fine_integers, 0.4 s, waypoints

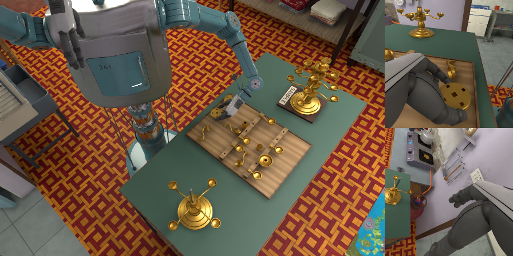R 287 -30 1455, 0 0 -100, 100 0 0, 96, tips 15 -12 123, 21 106 124, 4 106 125. L 158 376 870, -28 -64 -71, -92 40 0, 35, tips 14 -11 124, 15 -77 126, 6 -44 67. Base. Camera 909 209 1939, -54 3 -84, 15 99 -7
28695,-2973,145484,22206,22218,-12,9600,1501,-1203,12307,2122,10564,12425,404,10633,12533,15848,37556,87041,13383,-20351,5490,3475,1423,-1063,12440,1533,-7710,12559,601,-4367,6659,0,0,0

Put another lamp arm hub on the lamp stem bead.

28679,-3017,145487,22205,22219,-5,9600,1500,-1198,12309,2123,10560,12426,403,10630,12534,20654,35686,95339,15405,-19158,6371,1975,1720,-3163,12239,1744,-5642,12141,602,-4368,6294,-4,2,1
